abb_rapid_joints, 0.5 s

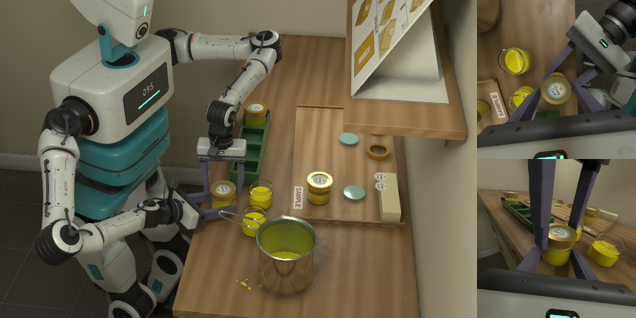R joints 62 54 -110 127 -42 -19 -83, 366 12 22, 40 85 -34, 90 -43 0, 65. L joints 98 16 -99 108 96 -82 -156, 366 11 71, 0 0 -100, -92 -40 0, 84. Torso joints 368. Base. Camera 1087 -1220 1290, -38 69 -61, 88 47 -1
T_ROB_R: MoveAbsJ [61.8,53.5,-110.4,126.8,-42.4,-18.7,-82.5], vmax, fine, tool0;
T_ROB_R: g_MoveTo 65.4;
T_ROB_L: MoveAbsJ [98.2,16.1,-98.8,108.0,95.6,-81.5,-155.8], vmax, fine, tool0;
T_ROB_L: g_MoveTo 83.6;
Set_torso [368.0];
Set_base [0.0,0.0,0.0];

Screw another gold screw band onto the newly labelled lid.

T_ROB_R: MoveAbsJ [61.9,53.5,-110.4,126.8,-42.3,-18.6,-82.4], vmax, fine, tool0;
T_ROB_R: g_MoveTo 54.3;
T_ROB_L: MoveAbsJ [100.5,15.8,-101.2,108.0,97.4,-79.0,-98.7], vmax, fine, tool0;
